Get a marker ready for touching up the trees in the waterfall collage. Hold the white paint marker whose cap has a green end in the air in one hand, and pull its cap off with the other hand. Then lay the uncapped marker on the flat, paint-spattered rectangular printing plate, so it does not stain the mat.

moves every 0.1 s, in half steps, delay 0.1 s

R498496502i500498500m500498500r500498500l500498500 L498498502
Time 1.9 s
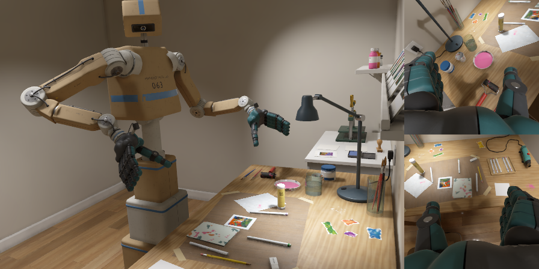C512 R444593553566563458444504417156t500404681i543593684m514593684r486593684l457593684e323525594 L584595681538558428408533478156t500597680i543407683m514407683r486407683l457407683e489564771

Rt500494496i500500499m500500499r500500499l500500499
Rt500509503i500487504m500487504r500487504l500487504
Rt500531509i500485504m500485504r500485504l500485504 L500496502
Rt500531510i500485504m500485504r500485504l500485504
R500498502t500531508i500490502m500490502r500490502l500490502
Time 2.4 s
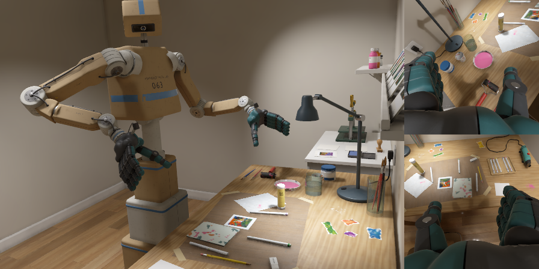C512 R444593553566563458444504417140t500415684i543581687m514581687r486581687l457581687e323524594 L584595681538558428408533478156t500597680i543407683m514407683r486407683l457407683e488564771

Rt500532504i500492501m500492501r500492501l500492501
Rt500532503i500493501m500493501r500493501l500493501
Rt500532500i500493500m500493500r500493500l500493500
Rt500532498i500494500m500494500r500494500l500494500
Rt500531496i500494500m500494500r500494500l500494500
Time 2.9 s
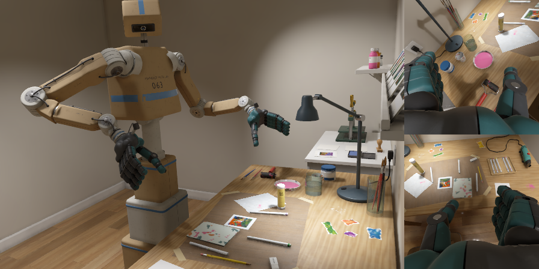C512 R444593553566563458444504417087t500456691i543569688m514569688r486569688l457569688e323525594 L584595681538558428408533478156t500597680i543407683m514407683r486407683l457407683e489564771

Rt500531493i500494499m500494499r500494499l500494499
Rt500525492i500494499m500494499r500494499l500494499
Rt500519492i500494499m500494499r500494499l500494499
Rt500514492i500494499m500494499r500494499l500494499
R498496502t500512492i500494499m500494499r500494499l500494499
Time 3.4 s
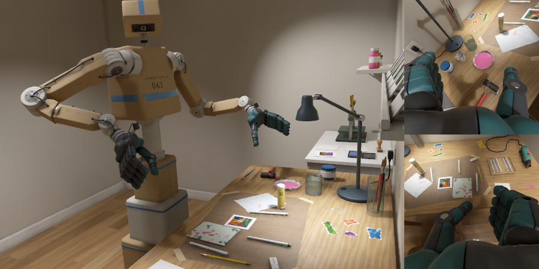C512 R444593553566563458444504417044t500491683i543561687m514561687r486561687l457561687e323525594 L584595681538558428408533478156t500597680i543407683m514407683r486407683l457407683e489564771

R496494501t500510492i500494499m500494499r500494499l500494499
Rt500510492i500494499m500494499r500494499l500494499
Rt500509491i500494498m500494498r500494498l500494498
Rt500507492i500494498m500494498r500494498l500494498
Rt500505494i500494498m500494498r500494498l500494498
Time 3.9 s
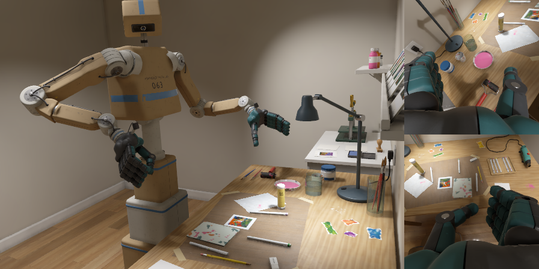C512 R444593553566563459444504417022t500504672i543552685m514552685r486552685l457552685e323524594 L584595681538558428408533478156t500597680i543407683m514407683r486407683l457407683e489564771

R500496498498500500500i500495499m500495499r500495499l500495499 L498496500t500496500i500504500m500504500r500504500l500504500
R505496485494502501500i500497499m500497499r500497499l500497499 L499490494497498504500t500491500i500509500m500509500r500509500l500509500
R512496468491506502500 L501482486494498509500t500488500i500512500m500512500r500512500l500512500
R522496449487508504500 L500474478493496515500t500489500i500511500m500511500r500511500l500511500
R531494435483510505500 L501468472493496517500t500490500i500511500m500511500r500511500l500511500
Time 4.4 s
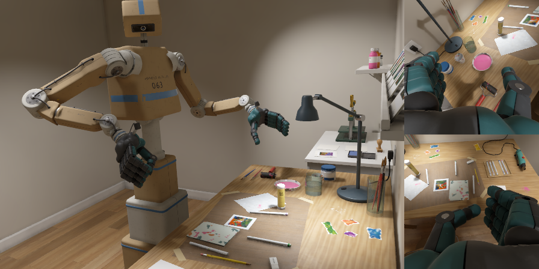C512 R446593548564562454442499419012t500508668i543546684m514546684r486546684l457546684e325527593 L584593679537558427407528476145t500588681i543417684m514417684r486417684l457417684e490564771

R538492420478514506500 L500462467492494519500t500490500i500511500m500511500r500511500l500511500
R545488411478516506500 L498458465492494523500t500490500i500511500m500511500r500511500l500511500
R558484407478520508500 L497450461491492527500t500490499i500511500m500511500r500511500l500511500
R570478407480522510500 L496444457490492531500t500491499i500511500m500511500r500511500l500511500
R585472416485524513500 L494438454491490535500t500491499i500511500m500511500r500511500l500511500
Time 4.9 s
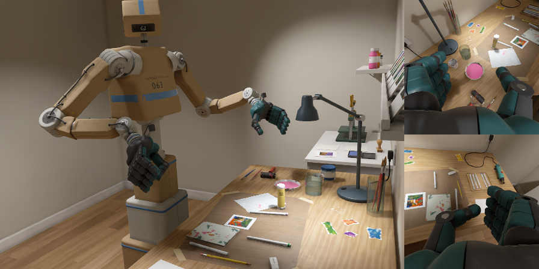C512 R459590524552555434431481430012t500508668i543546684m514546684r486546684l457546684e342547590 L584582669529559425405505468116t500574681i543432684m514432684r486432684l457432684e498562765

R595466428489522514500 L492432454493490535500t500490500i500511500m500511500r500511500l500511500
R605462451495520513500 L490430455493488535500t500489500i500511500m500511500r500511500l500511500
R611456472501516514500 L485426459495488538500t500489500i500511500m500511500r500511500l500511500
R615448495505512515500 L481424462497486538500t500489500i500512500m500512500r500512500l500512500
R614444511508508514500 L480424464499486536500t500489500i500512500m500512500r500512500l500512500
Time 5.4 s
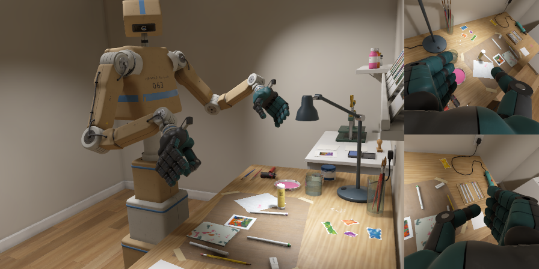C512 R486582508532557424424468443012t500508668i543546684m514546684r486546684l457546684e385567584 L582564656516563424414471458087t500561681i543448684m514448684r486448684l457448684e511558754

R611440527510502514500 L480424468502486535500t500489500i500512500m500512500r500512500l500512500
R605438538510498514500 L479424472504484533500t500488500i500512500m500512500r500512500l500512500
R599434547512496512500 L476426477504484531500t500488500i500513500m500513500r500513500l500513500
R590434554512494512500 L477434481505484529500t500488500i500506500m500506500r500506500l500506500
R579432558510492512500 L478440486505484525500t500488500i500506500m500506500r500506500l500506500
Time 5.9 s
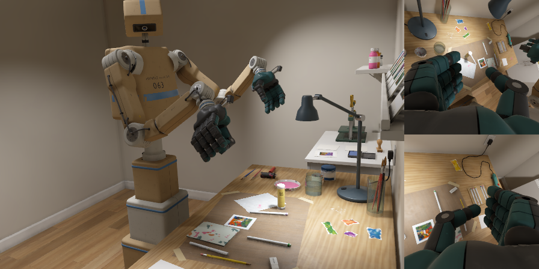C512 R516566517523568431428464440012t500508668i543546684m514546684r486546684l457546684e428565584 L577545647507569428435448444055t500547681i543466684m514466684r486466684l457466684e524550743

R567436555508492510500 L480446488506486522500t500488500
R553444551507492507500 L481454492505488517500t500493498i500505499m500505499r500505499l500505499
R542452545507492507500 L483460493503490515500t500497500i500501500m500501500r500501500l500501500
R529464532505494505500 L487468495504492511500t500497499i500501499m500501499r500501499l500501499
R518472522504496503500 L491474496502494509500t500489498i500503499m500503499r500503499l500503499
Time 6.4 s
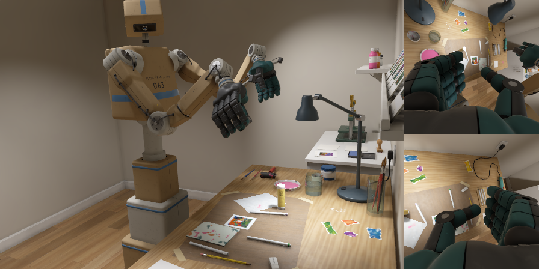C512 R532552531521575437436462433012t500508668i543546684m514546684r486546684l457546684e453554588 L572533645503573432453441435040t500536680i543471684m514471684r486471684l457471684e531542735

R506486511 L492486499t500498500i500499500m500499500r500499500l500499500
R499494504 Lt500496499i500501500m500501500r500501500l500501500
L496496501500500500500t500502501i500498501m500498501r500498501l500498501
hold
hold
Li500499500m500499500r500499500l500499500
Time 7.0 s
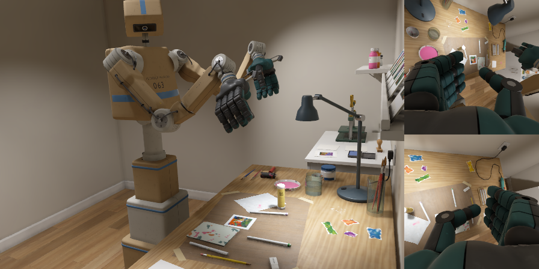C512 R534550533521576438437462432012t500508668i543546684m514546684r486546684l457546684e457552589 L572531645502574433456440433037t500533680i543470684m514470684r486470684l457470684e533540734

R496498499 L496496499
L494494499
hold
R496496499
L498496502
hold
R498498502 L498498502
R498504502e506502499 L496504501e502506490
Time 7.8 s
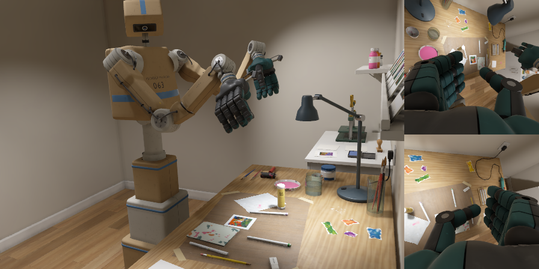C512 R533550533521576438437462432012t500508668i543546684m514546684r486546684l457546684e456552589 L571530644502574433456440433038t500533680i543470684m514470684r486470684l457470684e533540734

R496512499e506510499 L496512501e502514488
R496520499e505518497 L498518500e502520488
R496526499e507524497 L498524500e502526488
R498532502e506530499 L496532501e502534490
R498538502e506536499 L496540501e500540492
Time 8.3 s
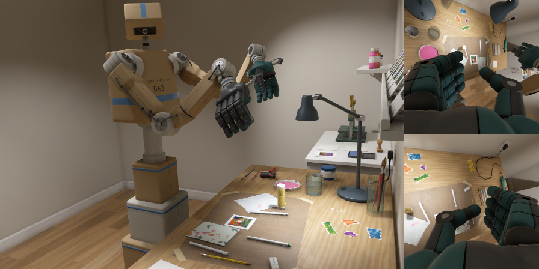C512 R533555533521576438437462432012t500508668i543546684m514546684r486546684l457546684e456556589 L571535644502574433456440433038t500533680i543470684m514470684r486470684l457470684e533545734

R498544502e504540501 L498544502e500544492
R496548499e502542500 L498546502e498546489
R496546499e502540500 L498544502e500544490
R496540499e504536499 L496538499e502540490
R498536502e506534499 L496536499e502538490
